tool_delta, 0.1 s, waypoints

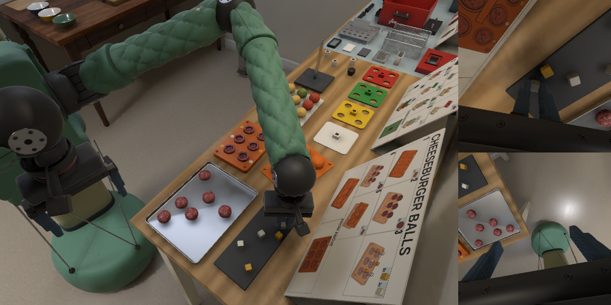R -265 440 263, 0 100 0, -76 0 -65, 110. L 115 689 356, 0 100 0, -100 0 5, 14. Base. Camera 1579, -3 75 66, 100 4 0

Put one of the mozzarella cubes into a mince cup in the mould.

R500500500500500500500 L500500499500500500497 B500500500
